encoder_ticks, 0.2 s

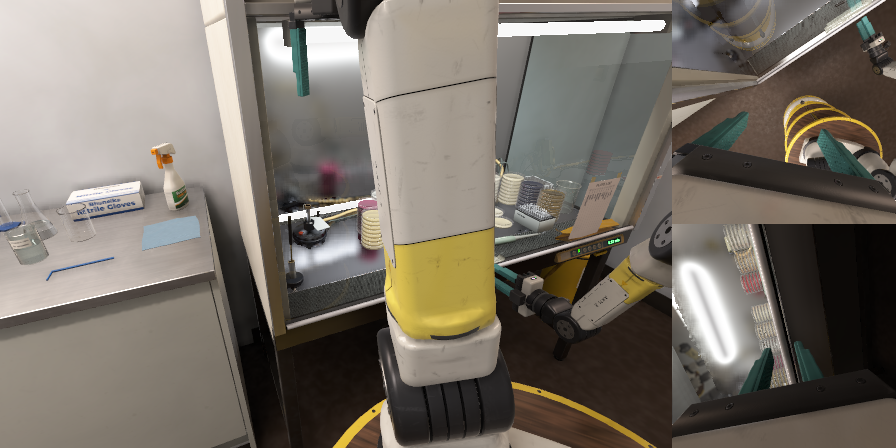R joints 5 79 6 86 128 64 -89, 783 67 17, 70 71 -11, -8 -7 -99, 35. L joints 26 -8 -2 78 -9 106 -31, 341 384 595, 0 0 -100, 0 -100 0, 110. Camera -197 146 671, 80 37 -48, 40 -91 -2
2109,2952,2116,3029,3508,2775,1036,35,2347,1952,2024,2934,1950,3253,1694,110

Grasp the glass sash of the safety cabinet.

2094,2966,2123,2990,3518,2752,1047,35,2347,1952,2024,2934,1950,3253,1694,110
